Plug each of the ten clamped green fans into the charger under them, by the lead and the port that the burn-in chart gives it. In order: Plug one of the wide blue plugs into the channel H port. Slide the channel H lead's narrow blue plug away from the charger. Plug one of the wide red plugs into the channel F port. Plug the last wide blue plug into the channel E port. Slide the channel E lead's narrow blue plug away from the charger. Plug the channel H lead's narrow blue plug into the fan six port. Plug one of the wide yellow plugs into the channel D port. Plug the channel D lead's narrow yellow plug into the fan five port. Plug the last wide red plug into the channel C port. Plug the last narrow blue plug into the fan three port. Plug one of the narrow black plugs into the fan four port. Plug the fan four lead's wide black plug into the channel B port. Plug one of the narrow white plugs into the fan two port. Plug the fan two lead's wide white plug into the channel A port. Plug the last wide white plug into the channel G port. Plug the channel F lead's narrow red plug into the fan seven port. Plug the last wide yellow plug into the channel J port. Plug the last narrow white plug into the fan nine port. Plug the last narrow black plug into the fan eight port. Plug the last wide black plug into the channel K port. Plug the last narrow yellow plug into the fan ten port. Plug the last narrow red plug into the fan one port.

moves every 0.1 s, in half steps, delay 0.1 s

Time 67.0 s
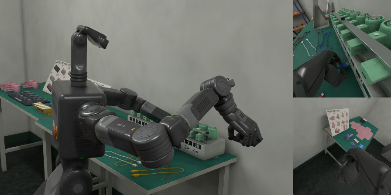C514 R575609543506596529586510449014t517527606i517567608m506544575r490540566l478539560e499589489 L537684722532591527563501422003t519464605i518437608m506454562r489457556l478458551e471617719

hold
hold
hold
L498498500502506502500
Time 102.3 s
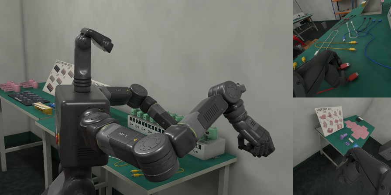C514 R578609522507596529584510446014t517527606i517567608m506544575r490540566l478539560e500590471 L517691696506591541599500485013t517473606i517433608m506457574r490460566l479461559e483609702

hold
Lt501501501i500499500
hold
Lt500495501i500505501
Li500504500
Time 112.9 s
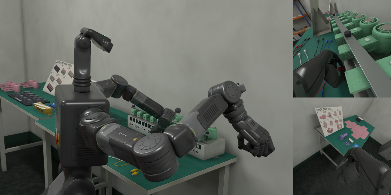C514 R578609522507596529584510446014t517527606i517567608m506544575r490540566l478539560e500590471 L522683750526593526566503425004t517467607i518441609m506455563r490457556l478458551e458601721

L496498499t500501500i500499500
L496500499500502500500t499502500i499498500
L489502492498504500500t500503500i500497500
L482506486496508501500t500503500i500496500m500500501
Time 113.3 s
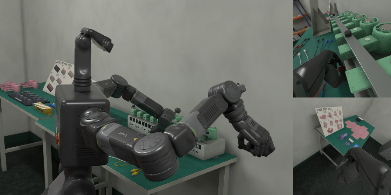C514 R578609522507596529584510446014t517527606i517567608m506544575r490540566l478539560e500590471 L521683750527593526565503424006t517469607i518440609m506455563r490457556l478458551e458601721

L479508484494510501500t500505500i499493499m500501505r500501502l501502502
L479508484494512501500t500503500m500502507r500502506l500501502
L486506489m500501507r500501505l501502505
Lm500500506r500501503l500501504
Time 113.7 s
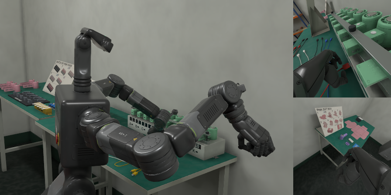C514 R578609522507596529584510446014t517527606i517567608m506544575r490540566l478539560e500590471 L518685747527594521560500420014t517473607i517433608m506457569r490459560l478460553e454600723

Lr500500502
Lm500500503r500500502l500500502
Lr500500502
Lr500500502l501500502
Li500501499r500500502
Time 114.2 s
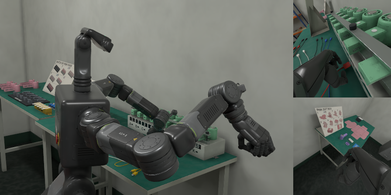C514 R578609522507596529584510446014t517527606i517567608m506544575r490540566l478539560e500590471 L517685746528594521560500420014t517473607i517432608m506457574r490459564l479461558e453600723

hold
Lr500501501l500500501
Lr500501501
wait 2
L500500500
L502502500500498500500
hold
L502500498
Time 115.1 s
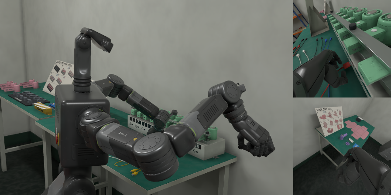C514 R578609522507596529584510446014t517527606i517567608m506544575r490540566l478539560e500590471 L518685746527594521560500420014t517473607i517433607m506457574r490460566l478461559e453601723

hold
hold
hold
Lt500495499i500505500
hold
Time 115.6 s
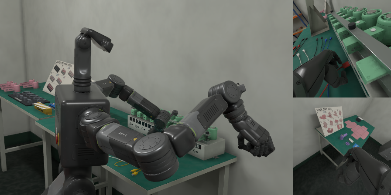C514 R578609522507596529584510446014t517527606i517567608m506544575r490540566l478539560e500590471 L518685746527594521561500420014t517473607i517433607m506457574r490460566l478461559e454601723

hold
Li501505500
Lt500499500
Lt500498500i500505500
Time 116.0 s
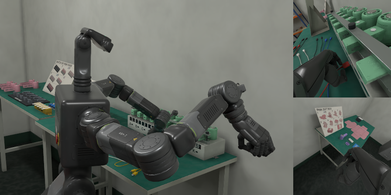C514 R578609522507596529584510446014t517527606i517567608m506544575r490540566l478539560e500590471 L518685746527594521561500420006t517468606i518438608m506457574r490460566l478461559e454601723

Lt500497500i500505500
Lt500497500i500505500
Lt500497500i500501500
Lt501499499i501502498
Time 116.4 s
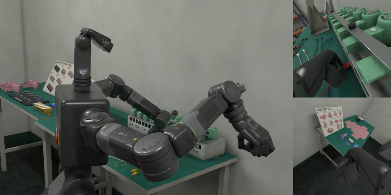C514 R578609522507596529584510446014t517527606i517567608m506544575r490540566l478539560e500590471 L518685746527594521561500420001t517466606i518443608m506457574r490460566l478461559e454601723

Lt501495498i501506497m500500498r500500498l501500498
Lt501492496i502510495m500500497r500500497
Lt501491496i502510495m500500497l501500497
Lt501491496m500500497r500500497
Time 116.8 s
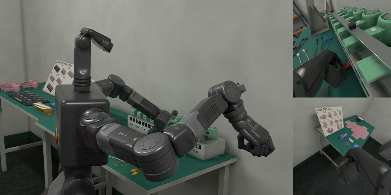C514 R578609522507596529584510446014t517527606i517567608m506544575r490540566l478539560e500590471 L518685746527594521561500420000t517465606i519445608m506457572r490460564l479461558e454601723

Li501509495m500500497r500500497l500500498
Lm500500497l500500498
Li501508496m500500497r500500497l500500498
L502496502t501491495i502510495m500500497l501499498
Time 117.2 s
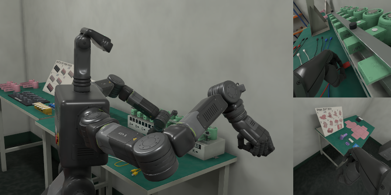C514 R578609522507596529584510446014t517527606i517567608m506544575r490540566l478539560e500590471 L518686746527594521561500421000t518462605i519447607m507457569r490460561l479461555e454601723

L500494502t502484490i504516489m500500497r500499497l500499498
L499494504498502500500t503480487i505519486m500500497l500499498
L501494504i505519486m500499498
Lt503480487m500499498r500499498l500499498
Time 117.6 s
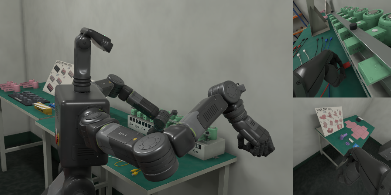C514 R578609522507596529584510446014t517527606i517567608m506544575r490540566l478539560e500590471 L517685746527594521561500420000t518461605i519448607m507457565r490460558l479459553e453601723

L505496505500498500500
L509496506500494500500i505519486m500499499r500499499
L513496507500492500500
L515496509500492498500t503480486r499498499
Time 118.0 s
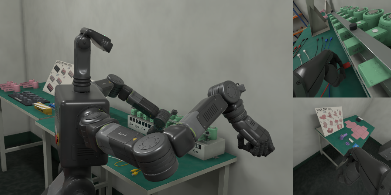C514 R578609522507596529584510446014t517527606i517567608m506544575r490540566l478539560e500590471 L517685747526594520561500421000t518461605i519448607m507455563r490459556l478459551e454601723

L516494511502492498500
L518494514500492498500
L520494514500492498500
L518496512500492500500
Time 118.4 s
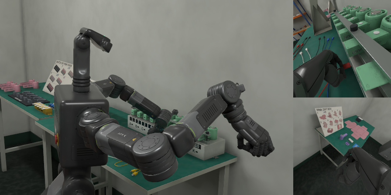C514 R578609522507596529584510446014t517527606i517567608m506544575r490540566l478539560e500590471 L518685747525594522566500425000t517461605i519448607m507455563r490457556l478458551e456601722

L516496511
L516498511
hold
hold
